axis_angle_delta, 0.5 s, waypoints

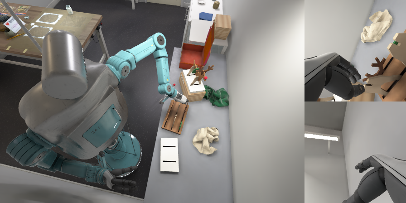R 389 -90 428, 72 69 4, 39 -45 80, 96, tips 15 -12 123, 21 106 124, 4 106 125. L 328 489 156, -4 40 -91, -97 -23 -6, 15, tips 15 -32 124, 21 -62 125, 4 -62 125. Base. Camera 472 -92 1108, -28 42 -86, 82 58 1

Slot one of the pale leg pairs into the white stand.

right position: 0.0 0.0 0.0
left position: -0.1 0.1 -4.3; rotation: 0.10 0.99 0.02 0.5; gripper: 0.6; thumb: 0.0 -0.5 0.0; index: 0.0 0.5 0.0; middle: 0.0 0.5 0.0
base: -0.1 0.0 0.0
